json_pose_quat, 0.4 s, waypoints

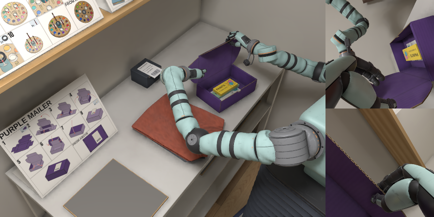R 615 -150 262, 76 0 -64, 64 0 76, 0, tips 13 38 103, 17 47 106, 2 47 106. L 604 72 203, 59 -57 -57, 64 76 -10, 36, tips 13 -15 105, 18 -63 105, 3 -64 105. Base. Camera -156 894 1140, 53 -44 -72, -64 -76 0
{"right": {"position": [0.615, -0.150, 0.262], "rotation": [0.299, 0.642, 0.641, 0.297], "gripper": 0.000, "thumb": [0.013, 0.038, 0.103], "index": [0.017, 0.047, 0.106], "middle": [0.002, 0.047, 0.106]}, "left": {"position": [0.604, 0.072, 0.203], "rotation": [0.421, 0.281, 0.839, -0.199], "gripper": 0.036, "thumb": [0.013, -0.015, 0.105], "index": [0.018, -0.063, 0.105], "middle": [0.003, -0.064, 0.105]}, "base": [0.000, 0.000, 0.000]}

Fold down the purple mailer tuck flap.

{"right": {"position": [0.618, -0.151, 0.220], "rotation": [0.387, 0.593, 0.592, 0.385], "thumb": [0.018, 0.070, 0.081], "index": [0.016, 0.022, 0.091], "middle": [0.004, 0.032, 0.097]}, "left": {"position": [0.606, 0.071, 0.202], "rotation": [0.420, 0.281, 0.840, -0.198], "gripper": 0.037, "thumb": [0.012, -0.015, 0.104], "index": [0.018, -0.064, 0.105]}}
